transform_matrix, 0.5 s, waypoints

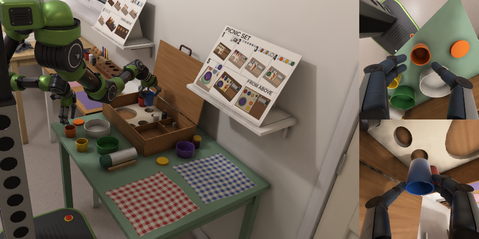R 680 226 133, 27 37 -89, -87 49 -6, 49, tips 0 -33 145, 12 33 146, -12 34 147. L 209 187 99, 0 0 -100, 70 71 0, 50, tips 0 34 145, 12 -33 146, -12 -33 146. Base. Camera -219 -1369 1027, 50 71 -49, 84 -53 9
right matrix: -0.416 -0.867 0.272 0.680 -0.789 0.494 0.366 0.226 -0.452 -0.062 -0.890 0.133; gripper: 0.049; thumb: 0.000 -0.033 0.145; index: 0.012 0.033 0.146; middle: -0.012 0.034 0.147
left matrix: -0.709 0.705 -0.003 0.209 0.705 0.709 -0.003 0.187 0.000 -0.004 -1.000 0.099; gripper: 0.050; thumb: 0.000 0.034 0.145; index: 0.012 -0.033 0.146; middle: -0.012 -0.033 0.146
base: 0.000 0.000 0.000

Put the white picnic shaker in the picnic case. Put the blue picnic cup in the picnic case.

right matrix: -0.412 -0.871 0.268 0.686 -0.792 0.488 0.366 0.231 -0.449 -0.062 -0.891 0.102; gripper: 0.034; thumb: 0.000 -0.022 0.142; index: 0.012 0.024 0.145; middle: -0.012 0.025 0.145
